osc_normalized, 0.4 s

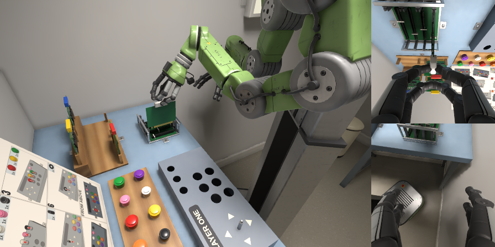R 237 -302 76, 44 37 -82, 69 -72 4, 126, tips 18 -74 147, 18 74 147, -18 74 147, -18 -74 147. L 420 -7 182, 52 35 -78, -55 83 0, 5, tips 18 10 144, 18 -10 144, -18 -4 141, -18 5 141. Base. Camera 266 609 551, 6 -80 -60, -99 -10 3

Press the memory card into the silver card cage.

[0.000, 0.000, 0.000, 0.000, 0.000, 0.000, -1.00, 0.000, 0.000, 0.000, 0.000, 0.000, 0.000, 0.000, 0.000, 0.000, 0.000, 0.000, 0.000, -0.001, -0.004, -0.048, -0.011, -0.006, -0.013, 1.00, 0.000, 0.000, 0.000, 0.000, 0.000, 0.000, 0.000, 0.000, 0.000, 0.000, 0.000, 0.000, 0.000, 0.000, 0.000]
